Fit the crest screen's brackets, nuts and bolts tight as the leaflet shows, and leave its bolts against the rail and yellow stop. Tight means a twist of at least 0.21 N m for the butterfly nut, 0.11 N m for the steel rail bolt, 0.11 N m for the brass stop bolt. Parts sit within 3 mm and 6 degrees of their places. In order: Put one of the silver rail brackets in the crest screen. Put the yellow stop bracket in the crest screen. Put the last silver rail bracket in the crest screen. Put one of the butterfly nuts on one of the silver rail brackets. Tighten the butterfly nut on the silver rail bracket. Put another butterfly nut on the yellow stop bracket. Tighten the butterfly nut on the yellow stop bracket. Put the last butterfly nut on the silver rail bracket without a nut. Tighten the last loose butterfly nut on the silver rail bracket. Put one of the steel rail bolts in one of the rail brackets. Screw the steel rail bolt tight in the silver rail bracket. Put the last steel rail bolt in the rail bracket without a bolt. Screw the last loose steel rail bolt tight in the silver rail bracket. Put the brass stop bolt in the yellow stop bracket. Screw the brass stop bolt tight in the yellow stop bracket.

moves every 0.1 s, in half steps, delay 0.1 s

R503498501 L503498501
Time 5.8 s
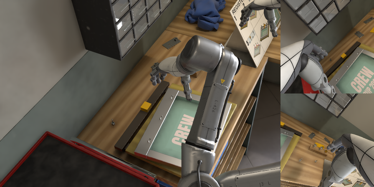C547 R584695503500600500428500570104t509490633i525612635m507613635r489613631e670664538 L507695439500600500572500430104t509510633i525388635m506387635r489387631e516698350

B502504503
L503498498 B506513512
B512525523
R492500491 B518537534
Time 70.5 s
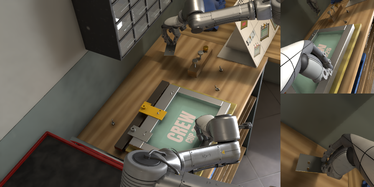C547 R507752561499600501413499549006t517538633i527560635m505561635r489546560e615690524 L535761434500600501536501407000t518454632i524444634m506443634r489439631e484679351

R479482401497454500500t499523490
R478484402497454500500t499524490m499488494e491486498 Lt499499500i500500501m500499501
R478488402497454500500t499524490 Lt500495499i500502500m500501500
R479492403497454500500t499524490 Lt500497499i500501500m500499500
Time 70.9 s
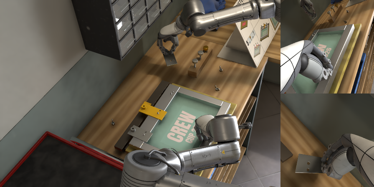C547 R504749543499600500402499522007t517538633i527560635m507562635r489546560e616688524 L535761434500600501536501407000t518454632i524444634m506442634r489439631e484679351

R479494406497454500500t499523491 Lt499499500i500499500
R479498409497454500500t499523491 Lt499501500
R479502412497454500500t499523491 Lt499502501i500498501m500499501
R481506419497454500500t499523491 Lt499501501i500499501
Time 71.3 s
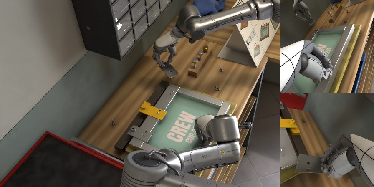C547 R499749523499600499401499488006t517538633i527560635m507561635r489546560e612688523 L535761434500600501536501407000t518454632i524443634m506442634r489439631e484679351

R481510422497454500500t499523491e458516492 Lt500497499i500501500m500501500
R482514430499454499500t499523491e456516490 Lt500497499
R485518439499456499500t499523490e450520487 Lt499499500m500499500
R489518450497464500500t499523491 Lt499500500i500499500
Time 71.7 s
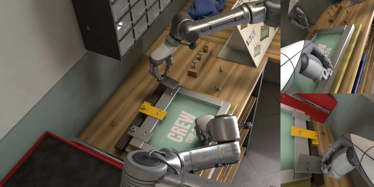C547 R495751505499600498412498452007t517538633i527560635m507561635r489546560e602692521 L535761434500600501536501407000t518454632i524444634m506442634r489439631e484679352

R492512466497474500500t499523491
R496506480499484499500t499523491 Lt499500500
Rt499523491 Lt500497499i500502500m500501500
Rt499523491 Lt500492497i499505499m500502500
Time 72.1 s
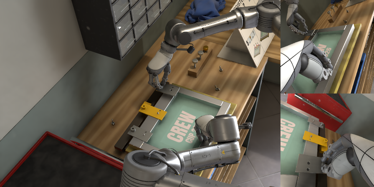C547 R494754499500600497422498437007t517538633i527560635m507561635r489546560e599695520 L535761434500600501536501407000t518454632i524443633m506442634r489439631e484679352

Rt498523491 Lt500489496i499506498m500503499
Rt498523491 Lt500489496
Rt498523491 Lt500492497i499504499m500501500
Rt498523491 Lt500494498i499503499m500499500
R500500500t498523491 Lt500496499i499502500m500499501
Rt498523491 Lt500497500i500501500m500498501
Rt498523491 Lt499498500
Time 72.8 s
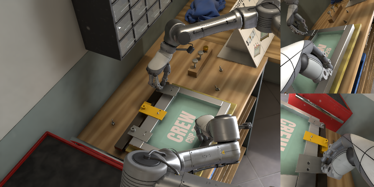C547 R494754500500600497422498438007t517538633i527560635m507561635r489546560e599695520 L535761434500600501536501407000t518454632i524444634m506443633r489439631e484679351

Rt498523491 Lt499499500i500499500
Rt498523491 Lt499502501m500498501
Rt498523491 Lt499503501i500498501
R500500500t498523491i496486494 Lt499504501
R500500500500502500500t498523491
R500502500500504500500t498523491
R501504501500506500500t498523491 Lt499501501i500499501
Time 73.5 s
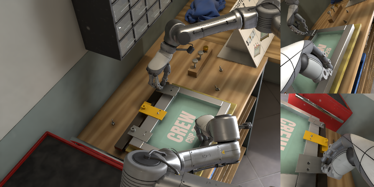C547 R494755500500600497421498438007t517538633i527560635m507561635r489546560e599695520 L535761434500600501536501407000t518454632i524444634m506443634r489439631e484679352

R500508500t498523491 Lt500498499i500501500m500499500
R501510499t498523491 Lt500497499
R500510497t498523491 Lt499498500
R500510497t498523491 Lt500497499
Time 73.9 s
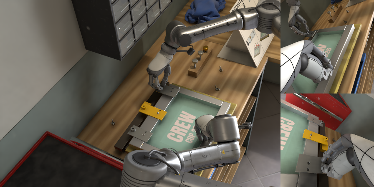C547 R494757500500600497420498440007t517538633i527560635m507561635r489546560e600696520 L535761434500600501536501407000t518454632i524444634m506442634r489439631e484679351

R501510499t498523491 Lt500495498i500502499m500501500
R501508499t498523491i496486494 Lt500496499i500502500
Rt498523491 Lt500496499i500501500
Rt498523491 Lt500493498i499503499
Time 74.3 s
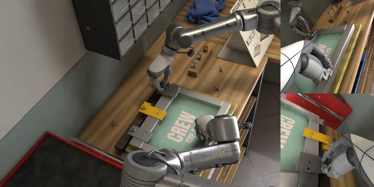C547 R494758500500600497420498440007t517538633i526560635m507562635r489546560e599697520 L535761434500600501536501407000t518454632i524444634m506443634r489439631e484679351

Rt498523491 Lt500495498i499502499
Rt498523491 Lt500497499i500501500m500499500
R499498499t498518494i497489496m500491496 Lt499498500
Rt499506499i499496499m500497499
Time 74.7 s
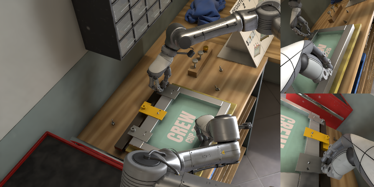C547 R494759500500600497420498440007t517538633i526560635m507561635r489546560e599697520 L535761434500600501536501407000t518454632i524444634m506443634r489439631e484679351

Rt500499500i500501500m500501500 Lt500496499
R501498499 Lt500497499
Rt500500499 Lt499499500i499500500
R501492499t500500499i500500499m500501500 Lt499500500i500499500m500499501
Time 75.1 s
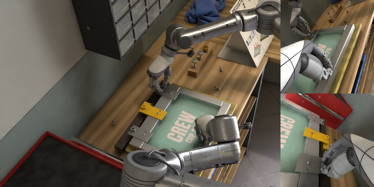C547 R494759500500600497420498440010t516536634i526562635m507563635r489546560e599697520 L535761434500600501536501407000t518453632i524443634m506442634r489439631e484679351

R500484497t500498500i500502500m500503500
R499480499t499493500i500509500m500509500r500499503
R499482499t499492501i499511501m500510500r500498506 Lt499498499i500501500
R499488499t499495501i499508500m500507500r500498508 Lt500495499i500503500m500501500
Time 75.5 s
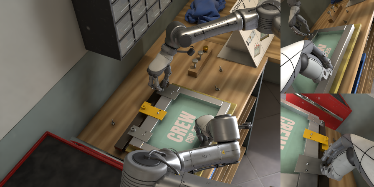C547 R494756500500600497420498440020t516532633i526568635m507568635r489546562e600696520 L535761434500600501536501407000t518453632i524443634m506442634r489439631e484679352

R500494497r500498507 Lt500494498i499504499
Rr500499505 Lt500492498m500501500
Lt500494498i499502499
Lt500497499i500501500m500499500
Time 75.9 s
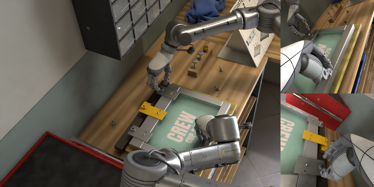C547 R494755500500600497420498440029t515528634i525573635m507573635r489543570e600695520 L535761434500600501536501407000t518453632i524443634m506443634r489439631e484679351

Rt499496501i499506502m500496497 Lt500498499
Rt497484502i497519503m499482485 Lt500498499
Rt495471501i494529502m499477467 Lt500497499
Rt495468498i493530498m500480456r500500501
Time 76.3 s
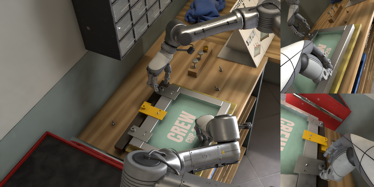C547 R494755500500600497420498440044t512513637i523592639m506556619r489543571e600695520 L535761434500600501536501407000t518454632i524444634m506442634r489439631e484679351

Rt497477497i494520496m501491463
Rt498488497m501497482
Rm500499493
Rm500500496
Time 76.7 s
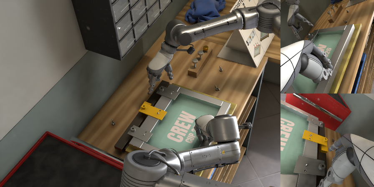C547 R494755500500600497420498440073t509490633i517611635m507546584r489543572e600695520 L535761434500600501536501407000t518454632i524444634m506442634r489439631e484679351

R499498499500502500500t501503501i500498501 Lt500496499i500501500
R490494493500510500500t501507501i499494501 Lt500495498i500502499m500501500
R478490486501520501500t502510501i500491501 Lt500495498
R460488472500536503500t502511500i500490500e478484494 Lt500495499
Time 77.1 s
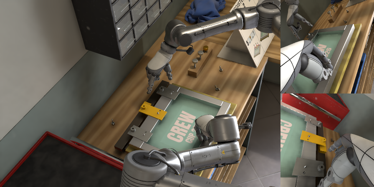C547 R493754499499600497417498444066t509495634i516607636m506547580r489543572e599695520 L535761434500600501536501407000t518454632i524443634m506442634r489439631e484679351

R441488461502548504500t502509500i500490500e467486489 Lt500493498i499503499e499516501
R424494450502554504500t502509498i500490497 Lt500490497i499505499m500501500
R413504444502554504500t502509495i500490494 Lt500492497i499505499
R412518443503552503500t503510491i500490491 Lt500494498i499504499
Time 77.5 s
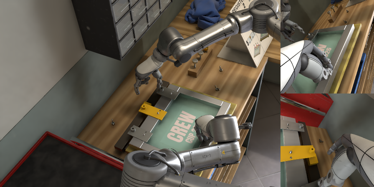C547 R477753490497600498402497481043t512509632i516591633m506547580r489543572e588694516 L535761434500600501536501407000t518453632i524443634m506443634r489439631e484679351

R409528446504546501500t503510490i500491491 Lt500496499i499502500m500499501
R409540451503540500500t502510493i500491494 Lt499499500i499500500m500498501
R411550458501534499500t502509496i501490497 Lt499501501i500499501
R417556466501528499500t501507499i501491499 Lt499502501i500498501m500497501
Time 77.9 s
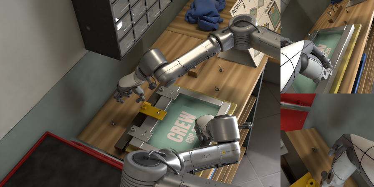C547 R457761480499600500401499511025t515522622i517579624m506547580r489543572e569703503 L535761434500600501536501407000t518453632i524443634m506443634r489439631e484679352

R426556474503522497500 Lt499503501
R447546482501516499500t500503500 Lt499504501i501498501
R467532489501510501500t500503500 Li501497501
R484518497501504501500t499498500i500497500 Lt499505501
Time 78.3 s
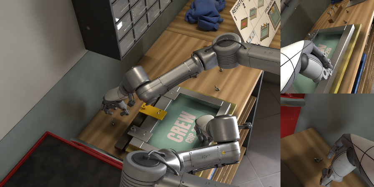C547 R445770476501600500403501523017t516527622i518573623m507547580r489543572e557709489 L535761434500600501536501407000t518454632i524444634m506442634r489439631e484679352

Rt500504498i502491497m500500498r500500498 Lt499503501
Rt500502500i500499500m500501500r500500499 Lt499500501i500499501
Rt501508499i501496499m500501499r500500499 Lt500496499i500501500m501500500
Rt500501501i499505502m500500502r500500501 Lt500494498i499503499m500501500
